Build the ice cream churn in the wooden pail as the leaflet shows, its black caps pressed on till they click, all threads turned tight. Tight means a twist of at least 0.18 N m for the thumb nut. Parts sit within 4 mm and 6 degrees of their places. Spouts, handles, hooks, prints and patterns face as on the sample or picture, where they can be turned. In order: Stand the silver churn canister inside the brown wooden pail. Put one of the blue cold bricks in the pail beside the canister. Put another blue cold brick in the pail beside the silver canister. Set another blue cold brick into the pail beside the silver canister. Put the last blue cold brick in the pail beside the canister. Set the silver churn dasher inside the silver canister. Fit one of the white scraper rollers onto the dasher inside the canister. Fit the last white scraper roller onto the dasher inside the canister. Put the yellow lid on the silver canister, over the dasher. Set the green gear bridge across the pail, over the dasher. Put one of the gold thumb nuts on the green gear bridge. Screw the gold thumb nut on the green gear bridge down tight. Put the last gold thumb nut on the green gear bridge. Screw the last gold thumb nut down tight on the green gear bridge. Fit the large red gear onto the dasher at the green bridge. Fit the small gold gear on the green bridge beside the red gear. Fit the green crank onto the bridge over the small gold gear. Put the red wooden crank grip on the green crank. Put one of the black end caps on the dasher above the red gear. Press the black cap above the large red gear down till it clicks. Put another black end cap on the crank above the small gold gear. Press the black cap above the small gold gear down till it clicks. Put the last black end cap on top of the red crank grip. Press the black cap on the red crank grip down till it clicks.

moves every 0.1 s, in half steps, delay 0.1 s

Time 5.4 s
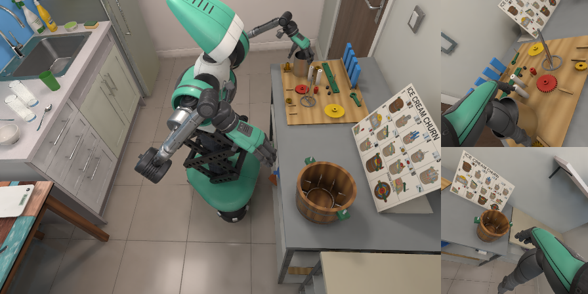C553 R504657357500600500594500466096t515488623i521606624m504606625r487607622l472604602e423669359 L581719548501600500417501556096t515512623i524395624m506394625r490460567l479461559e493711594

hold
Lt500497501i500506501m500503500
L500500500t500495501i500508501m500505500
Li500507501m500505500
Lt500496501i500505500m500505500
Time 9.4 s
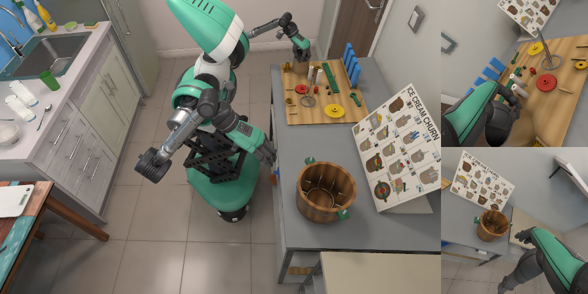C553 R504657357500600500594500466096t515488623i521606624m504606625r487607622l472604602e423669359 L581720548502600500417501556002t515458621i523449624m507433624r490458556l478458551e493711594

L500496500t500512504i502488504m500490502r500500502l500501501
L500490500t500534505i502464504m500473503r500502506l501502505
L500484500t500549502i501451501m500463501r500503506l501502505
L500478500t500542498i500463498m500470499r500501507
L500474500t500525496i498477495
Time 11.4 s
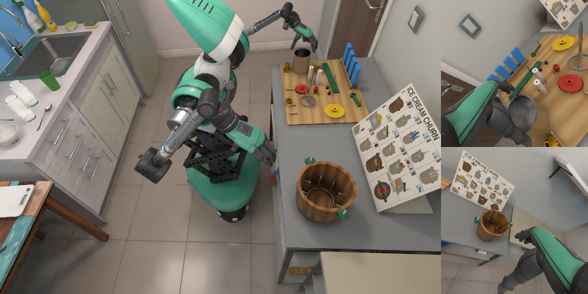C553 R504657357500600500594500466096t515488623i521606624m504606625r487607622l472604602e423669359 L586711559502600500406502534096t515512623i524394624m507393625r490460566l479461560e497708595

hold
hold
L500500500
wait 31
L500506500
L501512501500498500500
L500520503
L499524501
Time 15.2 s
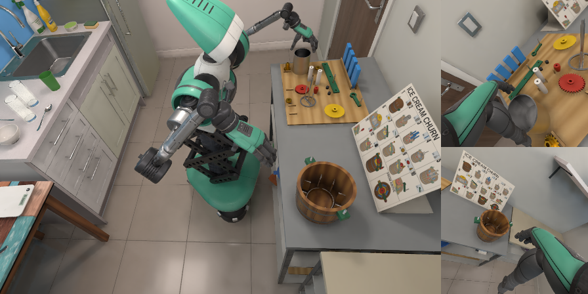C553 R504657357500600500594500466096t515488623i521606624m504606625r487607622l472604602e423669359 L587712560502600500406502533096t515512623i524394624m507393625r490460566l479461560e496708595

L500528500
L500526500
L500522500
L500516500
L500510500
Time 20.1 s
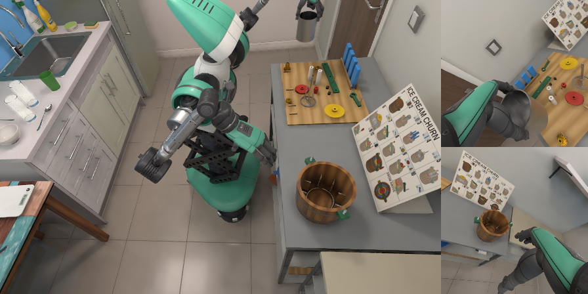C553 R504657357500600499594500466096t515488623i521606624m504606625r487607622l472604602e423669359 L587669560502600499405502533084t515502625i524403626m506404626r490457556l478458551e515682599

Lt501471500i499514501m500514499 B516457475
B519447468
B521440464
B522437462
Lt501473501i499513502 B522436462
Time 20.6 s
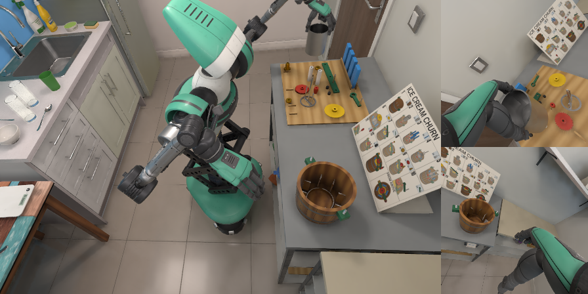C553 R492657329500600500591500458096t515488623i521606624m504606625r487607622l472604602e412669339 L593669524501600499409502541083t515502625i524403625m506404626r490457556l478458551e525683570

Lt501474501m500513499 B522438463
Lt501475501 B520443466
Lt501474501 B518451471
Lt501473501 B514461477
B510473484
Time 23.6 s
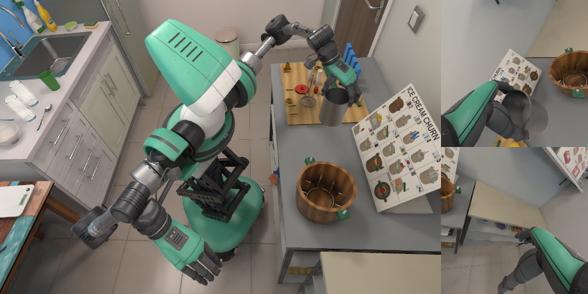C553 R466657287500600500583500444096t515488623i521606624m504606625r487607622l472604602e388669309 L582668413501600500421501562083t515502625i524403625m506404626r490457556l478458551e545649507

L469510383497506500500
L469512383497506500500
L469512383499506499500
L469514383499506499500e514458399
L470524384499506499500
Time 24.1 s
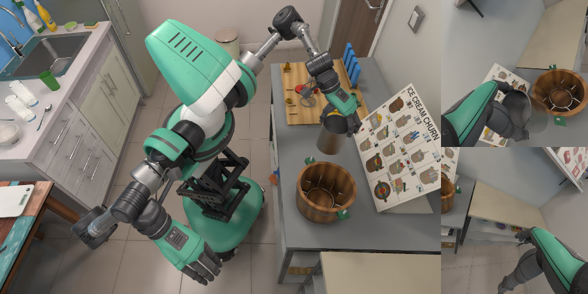C553 R466657287500600500583500444096t515488623i521606624m504606625r487607622l472604602e388669309 L574672383501600500425501566083t515502625i524403625m506404626r490457556l478458551e549632486

L472538391497506500500e519492401
L478554408497506500500e526514416
L482568429e533536432
L491578452e531540452
L494580472e526540467
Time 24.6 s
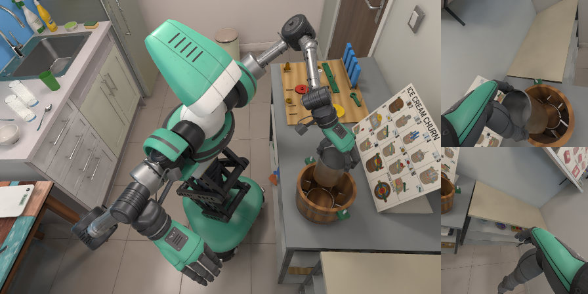C553 R466657287500600500583500444096t515488623i521606624m504606625r487607622l472604602e388669309 L568683359501600500429501570083t515502625i524403625m506404626r490457556l478458551e555631463

L497568486499502499500e520532483
L497552494e514524491
L499532499
L500516500
hold
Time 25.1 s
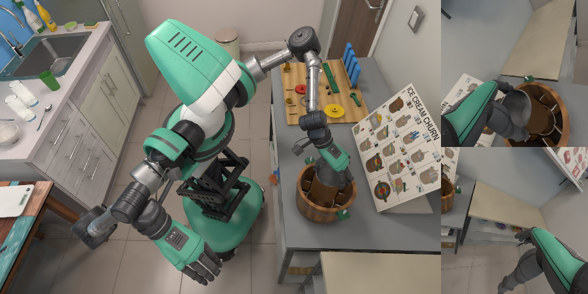C553 R466657287500600500583500444096t515488623i521606624m504606625r487607622l472604602e388669309 L567699354501600499429501571083t515502625i524403625m506404626r490457556l478458551e559639458

hold
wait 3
L499498501
L499500501
L500504500
L501512499501500499500e507514496
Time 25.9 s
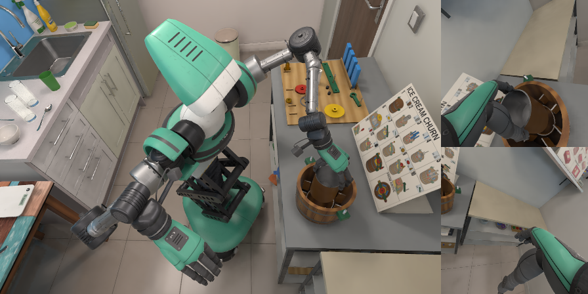C553 R466657287500600500583500444096t515488623i521606624m504606625r487607622l472604602e388669309 L567700354501600499429501571083t515502625i524403625m506404626r490457556l478458551e559639458

L500528500e510522493
L500544500e511526491
L500552500e511526494
L500550500499500499500e511526494
L499542501e510524496
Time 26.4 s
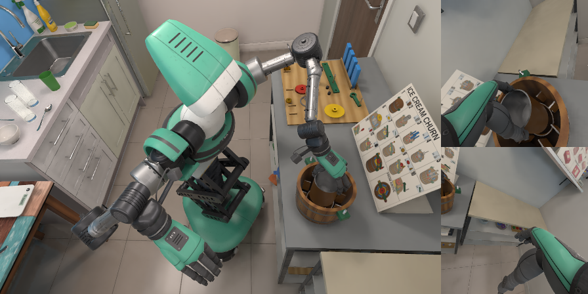C553 R466657287500600500583500444096t515488623i521606624m504606625r487607622l472604602e388669309 L567710354502600500429501571083t515502625i524403625m506404626r490457556l478458551e562644456

L499532501
L499518501
L500510500
hold
hold
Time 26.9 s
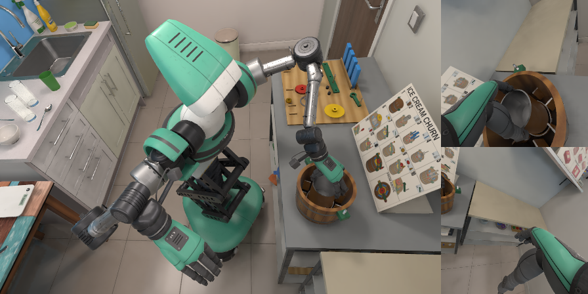C553 R466657287500600500583500444096t515488623i521606624m504606625r487607622l472604602e388669309 L567716354502600499429502571083t515502625i524403625m506404626r490457556l478458551e563648455

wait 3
L499496501
hold
L499496501
hold
hold
L500498500
L500500500
L500504500
L500508500e504512499
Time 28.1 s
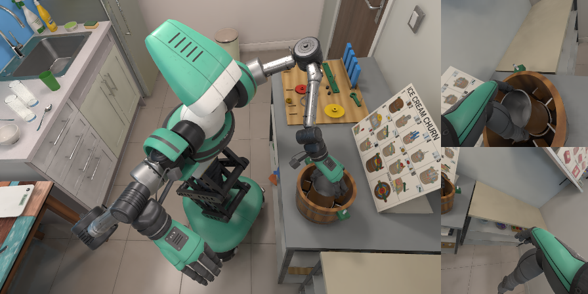C553 R466657287500600500583500444096t515488623i521606624m504606625r487607622l472604602e388669309 L567716354502600499429502571083t515502625i524403625m506404626r490457556l478458551e563648455

L500510500
L500510500
L499512501
L499508501
L499504501i499515502
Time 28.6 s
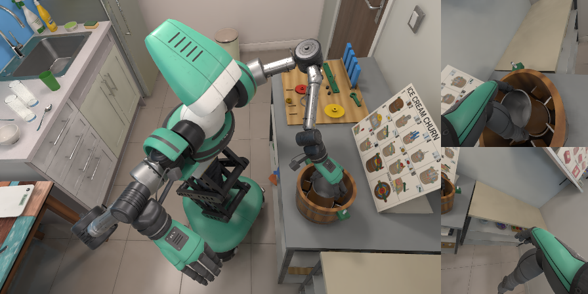C553 R466657287500600500583500444096t515488623i521606624m504606625r487607622l472604602e388669309 L567719354502600499429502571083t515502625i524403625m506404626r490457556l478458551e564650455

L500500500
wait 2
Lt500480501i500511501m500510499
Lt500494501i500503501m500503500
Lt500501500i500499500m500499500
Lt500501500i500499500m500499500
Lt500501500i500499500m500498500
Lt500502500i500498500m500498500
Lt501505499i500496499m500494500r500501502l500501501
Lt501505499i499496499r500503503l500501504
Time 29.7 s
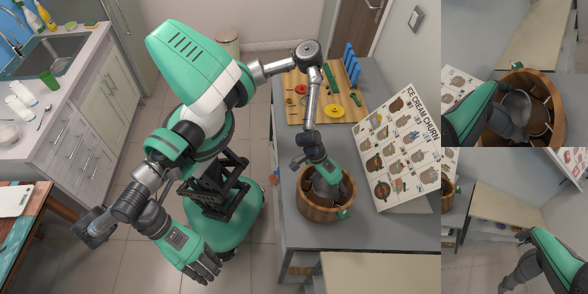C553 R466657287500600500583500444096t515488623i521606624m504606625r487607622l472604602e388669309 L567720354502600499429502571091t514506624i524399625m506401626r490457556l478458551e564650455

L500500500i499496500r500502506l501502506
Li500499500r500501504l500500504
Lr500500503l500500502
Lr500500502l500500502
L499500501r500500502
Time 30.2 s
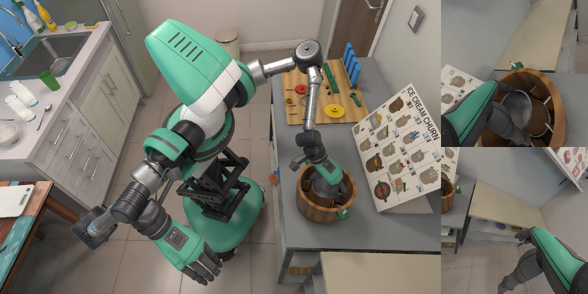C553 R466657287500600500583500444096t515488623i521606624m504606625r487607622l472604602e388669309 L567720354502600499429502571096t515510623i524398625m506396626r490460562l478460556e564650455

Lr500500502
L499498501i500498499r500500502l501500501
L499488501i500497499r500500502l501500501
L499472501r500500502
L499446501l500501501
L500426500e492476511
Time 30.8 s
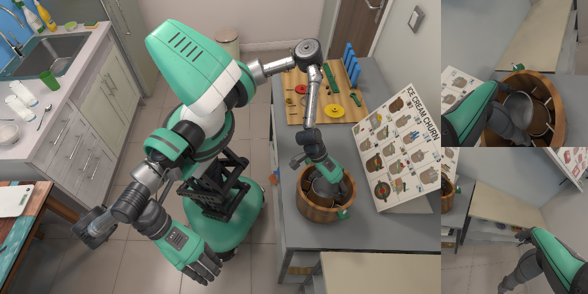C553 R466657287500600500583500444096t515488623i521606624m504606625r487607622l472604602e388669309 L567716354502600499429502571096t515510623i523397625m506396626r490460566l479460559e564649455

L500416500i500499500e492478511
L500420500
L500432500
L500450500
L500470500
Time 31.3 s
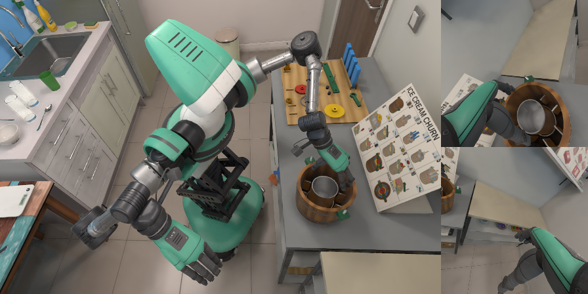C553 R466657287500600500583500444096t515488623i521606624m504606625r487607622l472604602e388669309 L567698354502600499429502571096t515510623i524396625m506396626r490460566l478461559e561643458

L500484500
hold
hold
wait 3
B498504500
B493513500
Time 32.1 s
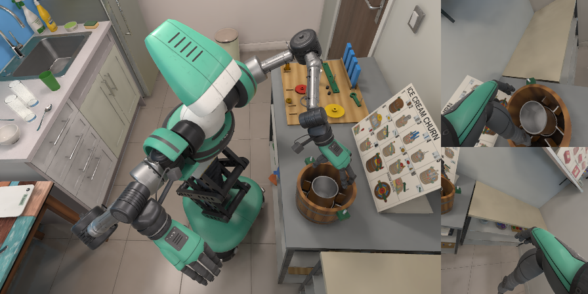C553 R466657287500600500583500444096t515488623i521606624m504606625r487607622l472604602e388669309 L567695354502600499429502571096t515510623i524396625m506396626r490460566l478461559e560641458

B488525500
B483533501
B482535501
B485529501
B491518500
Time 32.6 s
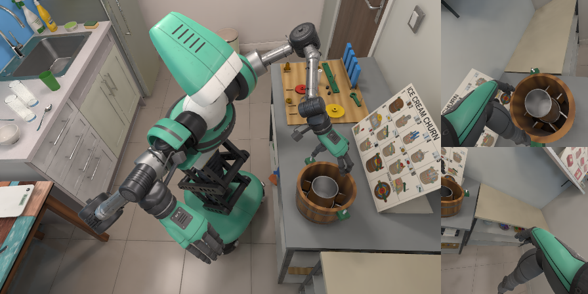C553 R468657301500600500583500444096t515488623i521606624m504606625r487607622l472604602e390669322 L569695368502600499429502570096t515510623i524396625m506396626r490460566l478461559e562641471

hold
hold
hold
L499498501
hold
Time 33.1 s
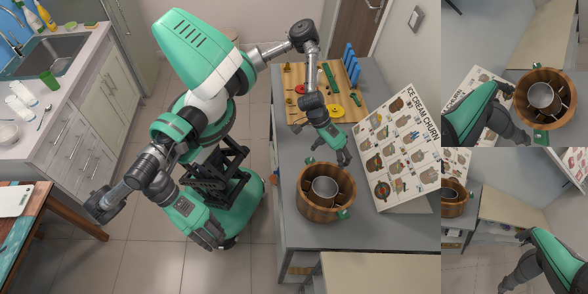C553 R468657304500600500583500444096t515488623i521606624m504606625r487607622l472604602e390669327 L569695371502600499429502570096t515510623i524396625m506396626r490460566l478461559e563641476

hold
hold
hold
hold
hold
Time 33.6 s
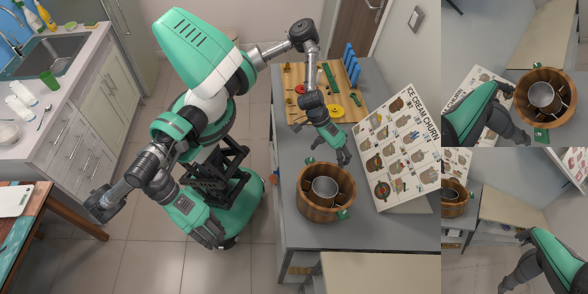C553 R469657305500600500583500444096t515488623i521606624m504606625r487607622l472604602e390669327 L569695373502600499429502570096t515510623i524396625m506396626r490460566l478461559e562641476

hold
Li499500500m500506500
Lt500501500i496499499m499530494
Li493499499m499553473
Lt500502500i493498499m500550456
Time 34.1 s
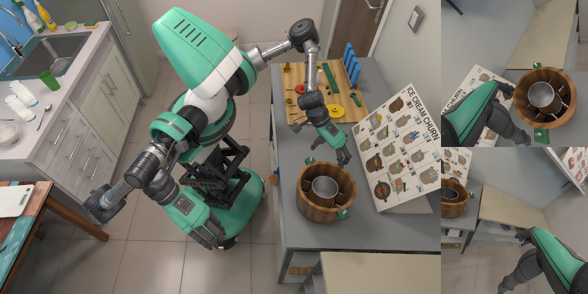C553 R469657305500600500583500444096t515488623i521606624m504606625r487607622l472604602e390669327 L569695373502600499429502570095t515511623i522396625m506406625r490460566l478461559e562641476

Lm500528461
Lm500509479
Lm501502493
Lm501501494
L501500501
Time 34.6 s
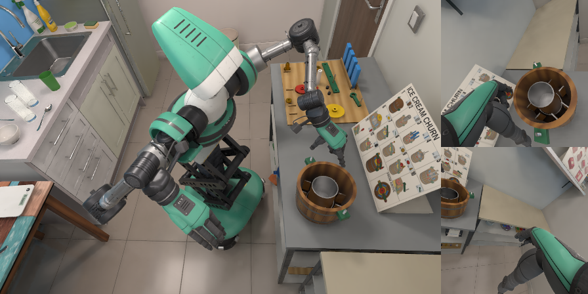C553 R469657305500600500583500444096t515488623i521606624m504606625r487607622l472604602e390669327 L569695373502600499429502570072t515512623i515394624m505456579r490460566l478461559e562641476

L506500511500494500500
L513500527500488500500t500492502i500503501
L525502549500478500500t500487502i500508502
L536504569500470500500t500484501i500511501
L543504582500464500500t500489500i500513501
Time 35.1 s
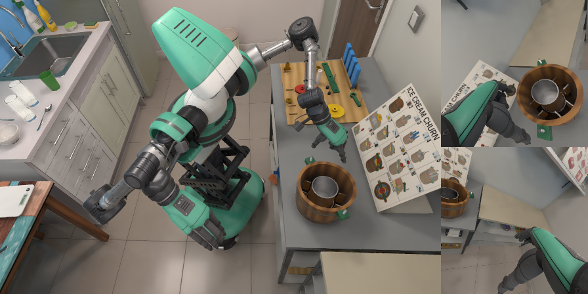C553 R468657305500600500583500444096t515488623i521606624m504606625r487607622l472604602e390669327 L572695377502600499424502565064t515506625i515398625m506457575r490460566l478461559e562641480

L545504586500462500500t500491500i500512500e498512559
L545506586500460500500t500489500i500512500e498516557
L546508587501460501500t500494500i500511500e495516554
L548506586501460501500t500496500i500504500e492514554
L546504587500462500500t500498500i500505500
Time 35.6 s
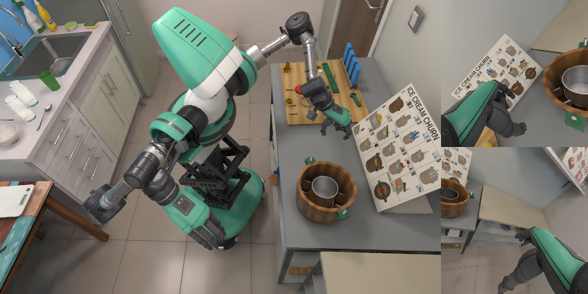C553 R469657305500600500583500444096t515488623i521606624m504606625r487607622l472604602e390669327 L583696398502600499407502537036t515488625i515418625m506457575r490460566l478461559e561644495

L545504586501462499500t500498500
L546504587501460499500t500497500
L545506586501460501500t500499500i500503500
L546506584501460501500t500491499i500510499m500500498r500500498l501500499
L546506584501462501500t500498500i500502500m500500499r500501500l501500500e491526538
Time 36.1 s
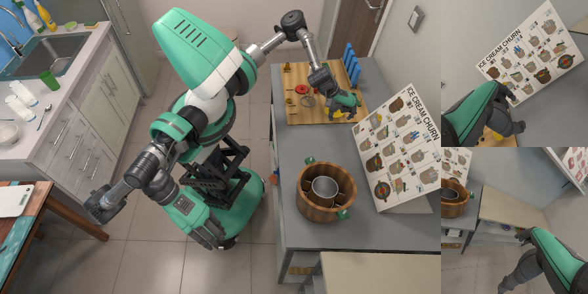C553 R468657305500600500583500444096t515488623i521606624m504606625r487607622l472604602e391670327 L594698420502600500400502503031t515486625i515423626m506457575r490460566l478461559e558648507

L546506584501462499500i500497500r500500501
L546506587501460499500t500503500m500500501r500500501l500500501
L546506587500460500500
L545504586500460500500
L545506586500462500500
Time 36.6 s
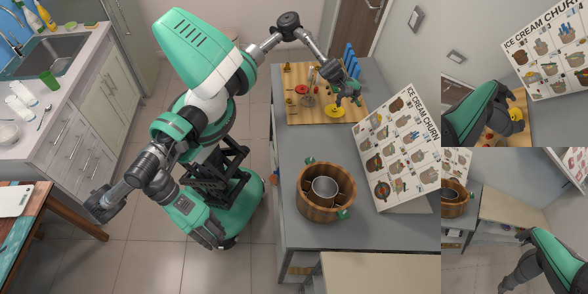C553 R469657305500600500583500444096t515488623i521606624m504606625r487607622l472604602e390669327 L606699442502600500405502470029t515484624i515423625m506457574r490460566l479461560e555654517

L546506584501462499500
L546506584501460501500
L546504584500460500500
L545506586500460500500e496520513
L545506586501462499500
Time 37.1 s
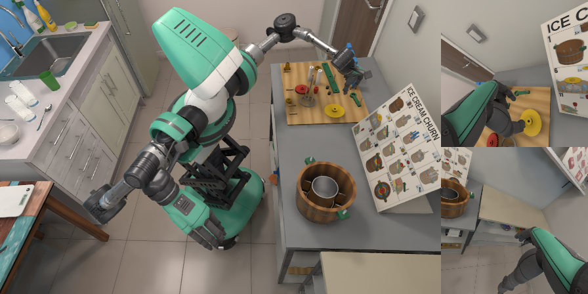C553 R468657305500600500583500444096t515488623i521606624m504606625r487607622l472604602e390669327 L618701463501600500420501439030t515484624i515422625m506457574r490460566l479461560e553658522

L545506586503462500500
L546506584501460499500
L546506584500460500500
L546506584500460500500
L545506586500462500500
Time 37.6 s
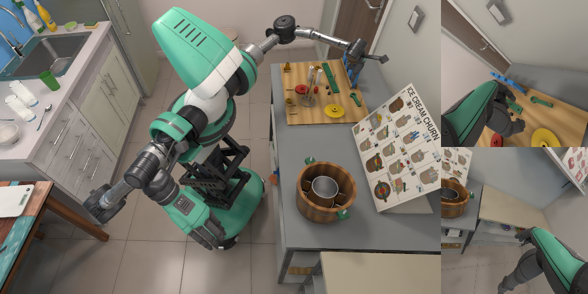C553 R469657305500600500583500444096t515488623i521606624m504606625r487607622l472604602e390669327 L629702485501600500445501416030t515484624i515422625m506457574r490460566l479461560e552660523

L545506583501462499500
L543508584501462499500
L543512582501462499500
L540516576500466500500
L533522558500474500500
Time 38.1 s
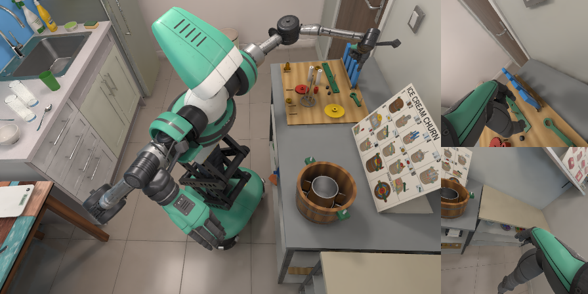C553 R468657305500600500583500444096t515488623i521606624m504606625r487607622l472604602e390669327 L641704506501600500476501403030t515484624i515422625m506457574r490460566l479461560e556658518

L523522539501482499500
L512518520501490499500
L504512507
hold
hold
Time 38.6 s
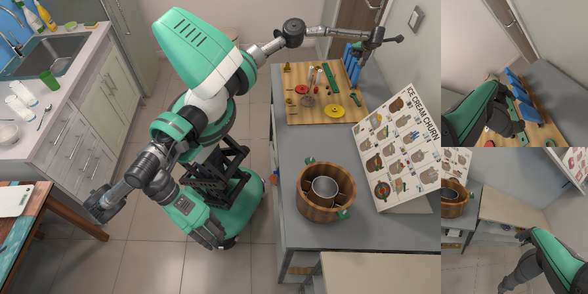C553 R469657305500600500583500444096t515488623i521606624m504606625r487607622l472604602e390669327 L646709515501600500490500400030t515484624i515422625m506457574r490460566l479461560e560659512

hold
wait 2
L500504500500498500500
L501508501
L501514501500498500500
L501518501501498499500
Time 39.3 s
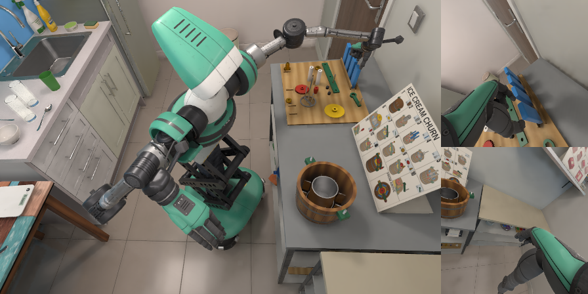C553 R468657305500600500583500444096t515488623i521606624m504606625r487607622l472604602e390669327 L646710515501600501491501400030t515484624i515422625m506457574r490460566l479461560e560659511

L500522500
L500522500500498500500
L500518500
L500512500e503498494
L500508500e501494496
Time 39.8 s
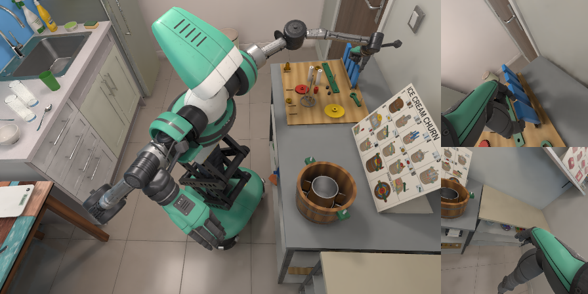C553 R469657305500600500583500444096t515488623i521606624m504606625r487607622l472604602e390669327 L646715515501600501493501400030t515484624i515422625m506457574r490460566l479461560e560661511

Le499490496
hold
hold
hold
Lt500496500i500503500
Lt500494500i500505500
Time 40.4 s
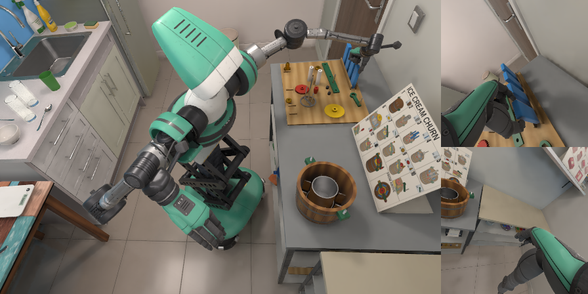C553 R469657305500600500583500444096t515488623i521606624m504606625r487607622l472604602e390669327 L646716515501600501493501400030t515484624i515422625m506457574r490460566l479461560e561659510

hold
Lt499500500i500502500
Lt500496499i500505499m500500499r500500499l500500499
Lt501491498i501509498m500500497r500500497l500500498
Lt501486498i501513498l501500497
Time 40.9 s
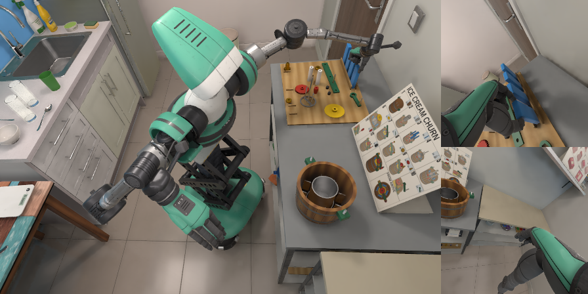C553 R469657305500600500583500444096t515488623i521606624m504606625r487607622l472604602e390669327 L646716515501600501493501400025t515481624i515425625m506457574r490460566l479461560e561659510

Lt501487498i501512498m500500497r500500497
Lt501487498i501512498m500500497r500500497l501499497
Lm500500497r500500497
Lm500500497r500500497l500500498
Lm500500497r500500497l500500498
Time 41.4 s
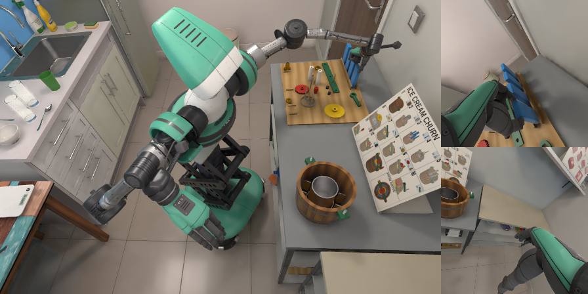C553 R469657305500600500583500444096t515488623i521606624m504606625r487607622l472604602e390669327 L646716515501600501493501400023t515480624i515426625m506456569r490460561l479460555e561659510

hold
Lm500500497r500499497l500499498
L500492500
L500482500
L500460500i502513498m500499498r500499499l500499499
L499434499
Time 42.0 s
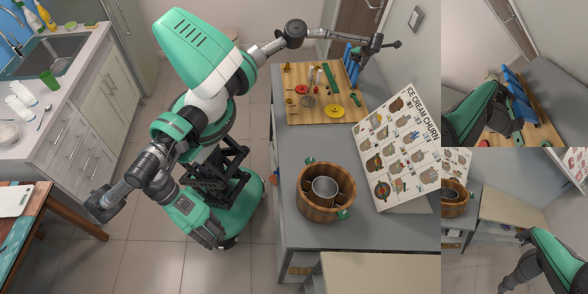C553 R469657305500600500583500444096t515488623i521606624m504606625r487607622l472604602e390669327 L646715515501600501493501400023t515480624i515426625m507456565r490459557l479460552e560659510

L499414499
L499406499r499499499l500499499
L500406500
L500408500
L500420500
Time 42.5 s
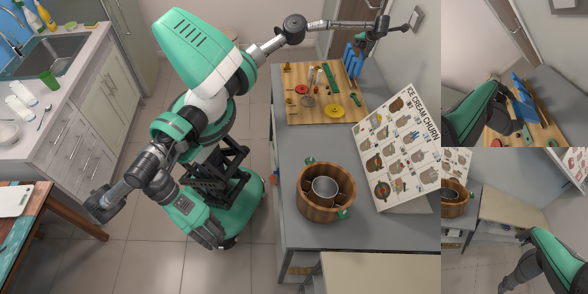C553 R468657305500600500583500444096t515488623i521606624m504606625r487607622l472604602e390669327 L646693515501600501493501400024t515480624i516427625m506455563r490458556l478458551e560651507

L500434500
L500456500
L500474500
L500490500
L500496500
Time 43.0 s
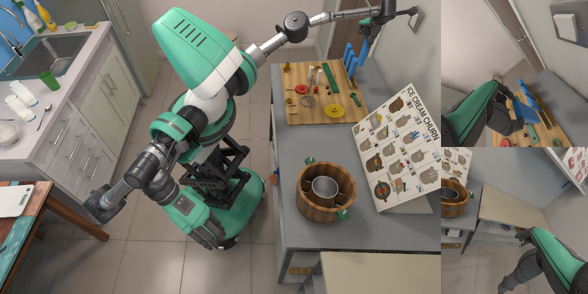C553 R468657305500600500583500444096t515488623i521606624m504606625r487607622l472604602e390669327 L646680515501600501493501400024t515480624i516427625m506455563r490458556l478458551e560647503

hold
hold
B499500495
B498499482
B496497463
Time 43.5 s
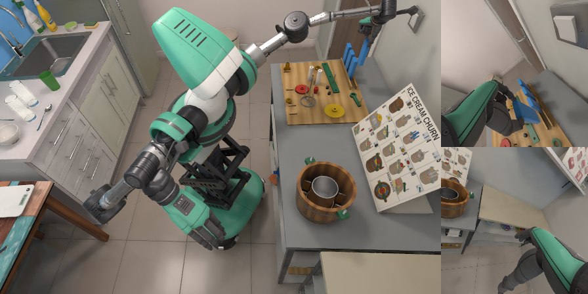C553 R468657305500600500583500444096t515488623i521606624m504606625r487607622l472604602e390669327 L647680515501600501492501400024t515480624i516427625m506455563r490458556l478458551e560647503

B494495446
B492494436
B492494435
B492495441
B494497454
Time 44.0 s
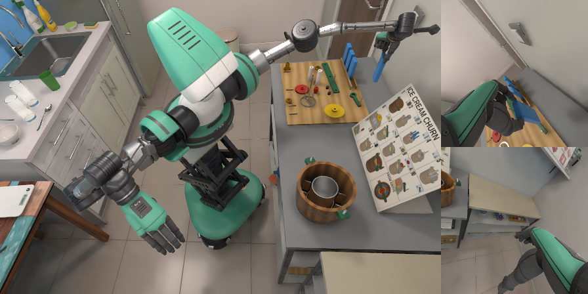C553 R440657304500600500572500430096t515488623i521606624m504606625r487607622l472604602e368669340 L653680479501600501475501403024t515480624i516427625m506455563r490458556l478458551e566647483

B497498473
hold
hold
hold
hold
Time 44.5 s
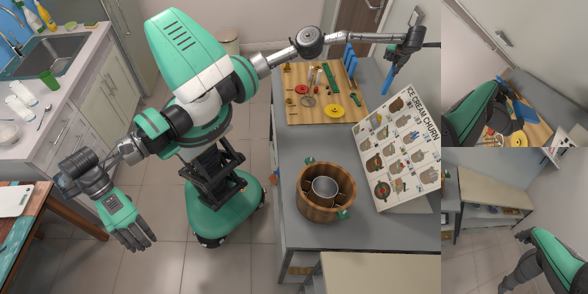C553 R427657306500600500565500424096t515488623i521606624m504606625r487607622l472604602e357669348 L654680462501600501467501406024t515480624i516427625m506455563r490458556l478458551e568647473

hold
L499492501
L500484500
L500472500
L499464499
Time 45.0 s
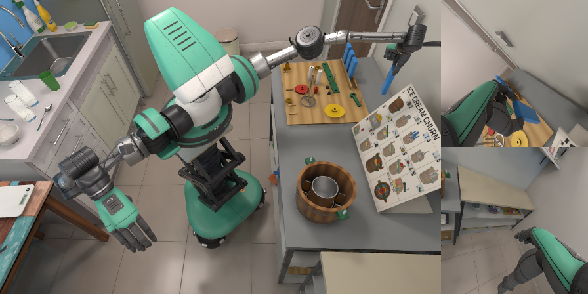C553 R427657306500600500565500424096t515488623i521606624m504606625r487607622l472604602e357669348 L654679462501600501466501406024t515480624i516427625m506455563r490458556l478458551e567647472

L499468499
L499478499
L501490501
L501496501
hold
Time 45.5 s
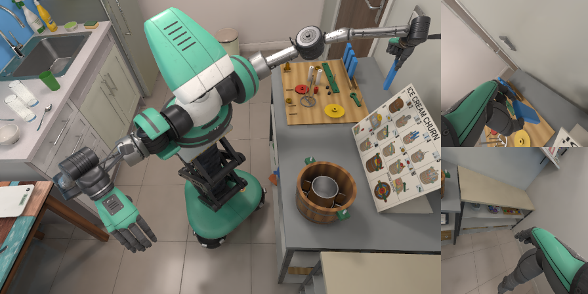C553 R427657306500600500565500424096t515488623i521606624m504606625r487607622l472604602e357669348 L654673462501600501466501406024t515480624i516427626m506455563r490458556l478458551e567645468

hold
hold
L494498494500504500500
L489500489500512500500
L477500478501522499500t502487498r500499500
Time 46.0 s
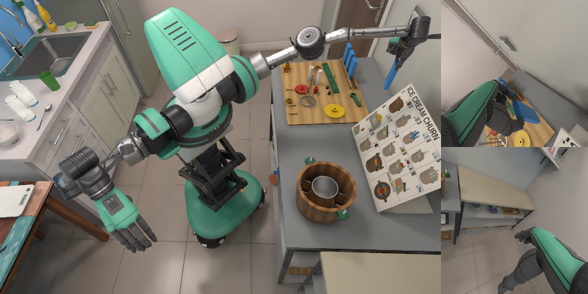C553 R427657306500600500565500424096t515488623i521606624m504606625r487607622l472604602e357669348 L654673462501600501466501406024t515480624i516427625m506455563r490458556l478458551e567645469

L469502469501532499500
L461500462500538497500
L461500459499540499500
L460500458499540499500
L460502458500540500500
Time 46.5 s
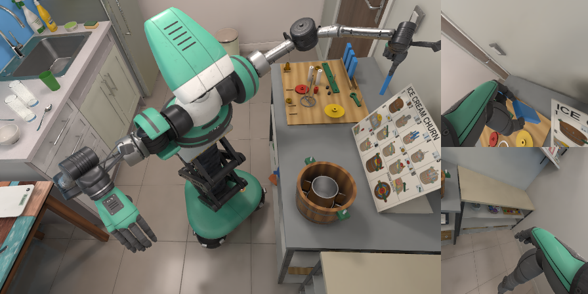C553 R427657306500600500565500424096t515488623i521606624m504606625r487607622l472604602e357669348 L646673454504600501442503418024t516480624i516427626m506455563r490457556l478458551e564645485

L460502458501540499500
L461502459501540499500
L461500459500540497500
L463500458499540499500
L463500458500540500500
